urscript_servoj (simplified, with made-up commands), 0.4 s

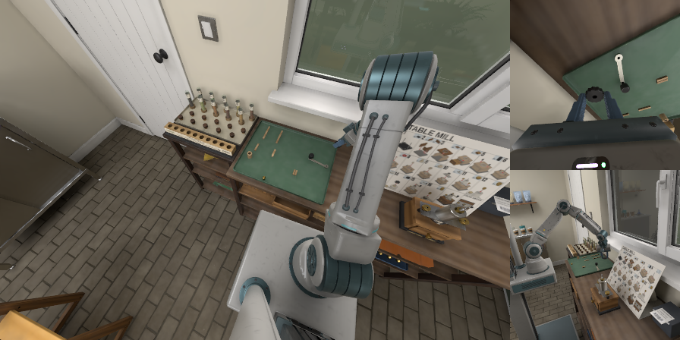R joints -11 43 -29 101 57 49 64, 609 -18 121, 16 31 -94, -90 44 0, 34. Torso joints 540. Base. Camera -14 173 754, 47 18 -87, 35 -94 0
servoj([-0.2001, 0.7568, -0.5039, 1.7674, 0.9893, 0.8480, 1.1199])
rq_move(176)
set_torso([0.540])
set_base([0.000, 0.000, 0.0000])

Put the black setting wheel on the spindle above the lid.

servoj([-0.1110, 0.5926, -0.5961, 1.7469, 0.7885, 1.0671, 1.0578])
rq_move(255)
set_base([0.000, 0.000, -0.0001])
